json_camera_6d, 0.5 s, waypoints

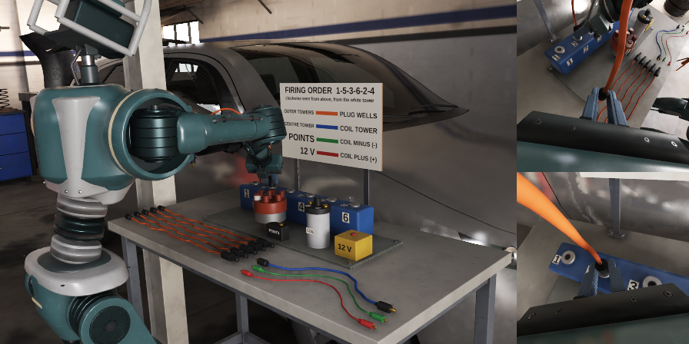R 43 26 1666, 25 55 80, 95 3 -31, 19. L -217 -47 1618, 69 72 -7, -32 22 -92, 16. Base. Camera 1330, -5 -98 -22
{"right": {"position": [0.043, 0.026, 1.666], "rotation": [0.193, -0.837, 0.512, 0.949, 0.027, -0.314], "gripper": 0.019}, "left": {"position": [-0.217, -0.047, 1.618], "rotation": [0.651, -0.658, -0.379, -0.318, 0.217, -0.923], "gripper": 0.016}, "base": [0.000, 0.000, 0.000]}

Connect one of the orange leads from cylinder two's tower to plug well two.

{"right": {"position": [0.042, 0.024, 1.664], "rotation": [0.193, -0.837, 0.512, 0.949, 0.027, -0.314], "gripper": 0.034}, "left": {"position": [-0.217, -0.047, 1.618], "rotation": [0.650, -0.658, -0.380, -0.318, 0.218, -0.923], "gripper": 0.000}, "base": [-0.001, 0.000, 0.000]}
